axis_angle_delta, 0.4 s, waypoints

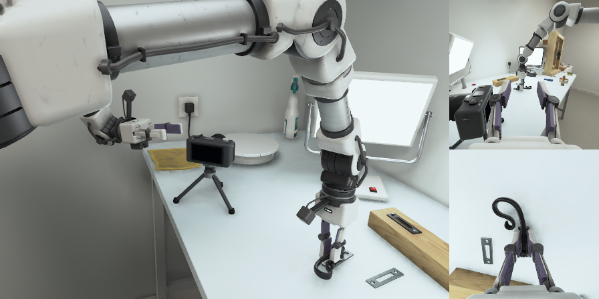R 586 -493 32, -1 -2 -100, 43 90 -2, 11. L 620 -77 225, -9 -98 16, -100 9 1, 50. Camera -97 -555 495, 85 39 -35, 43 -90 3

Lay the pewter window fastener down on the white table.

right position: 0.0 -0.1 3.7; rotation: -0.81 -0.59 0.09 0.3; gripper: 6.0
left position: 0.0 0.0 0.0
